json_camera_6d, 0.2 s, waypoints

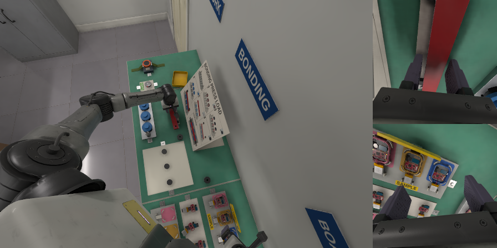R 200 477 595, 16 27 95, 71 64 -30, 94. L -97 -96 920, 0 36 93, -97 24 -10, 42. Base. Head 41 69. Camera 845, 0 -36 -93
{"right": {"position": [0.200, 0.477, 0.595], "rotation": [0.686, -0.723, 0.089, 0.710, 0.636, -0.302], "gripper": 0.094}, "left": {"position": [-0.097, -0.096, 0.920], "rotation": [0.262, 0.899, -0.351, -0.965, 0.243, -0.098], "gripper": 0.042}, "base": [0.000, 0.000, 0.000], "head": [0.713, 1.199]}

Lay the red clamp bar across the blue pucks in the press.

{"right": {"position": [0.199, 0.477, 0.595], "rotation": [0.685, -0.723, 0.094, 0.712, 0.636, -0.297], "gripper": 0.094}, "left": {"position": [-0.096, -0.097, 0.919], "rotation": [0.272, 0.896, -0.351, -0.962, 0.253, -0.098], "gripper": 0.023}, "base": [0.000, 0.000, 0.000], "head": [0.712, 1.199]}
